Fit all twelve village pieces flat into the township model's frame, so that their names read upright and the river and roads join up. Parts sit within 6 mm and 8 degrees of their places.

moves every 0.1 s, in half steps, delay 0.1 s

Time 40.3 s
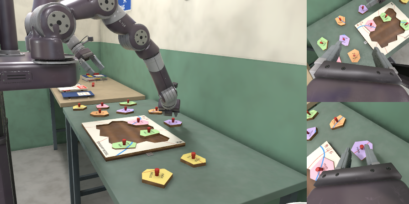C514 R526586553513560579599500484043e484496482 L430541584567574491472514405094e389431577

hold
R502498498
hold
hold
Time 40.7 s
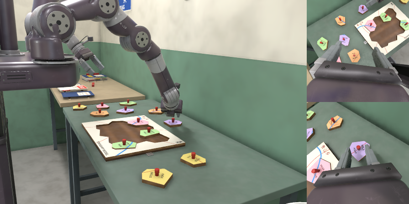C514 R528587553514560579598500483043e485498482 L429541584567573491472514405094e389431577

R501510514500502500500
R504522528
R503532534
R506534531500500500488
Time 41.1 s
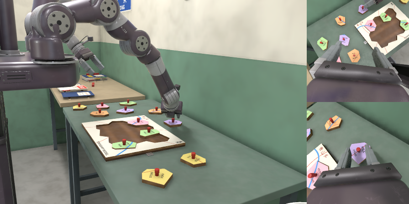C514 R528589556514560578598500482043e484501483 L429541584567573491472514405094e389431577

R503526518
R499514508
R500506502
hold
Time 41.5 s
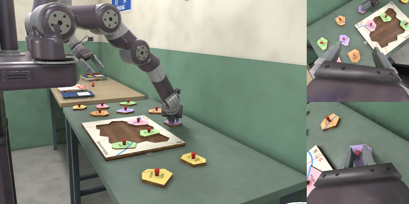C514 R529595561514561578598500482031e484509485 L429541584567574491472514405094e389431577

hold
R500496498500500498469
hold
R498498498500500500500
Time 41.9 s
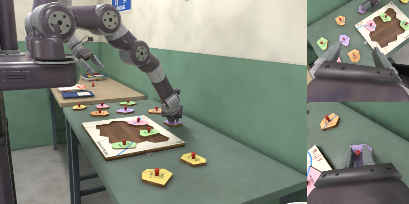C514 R529595561515560578598499482015e484510486 L429541584567573491472514405094e389431577

hold
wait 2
R498482496
R496462496
R488442497500496500500
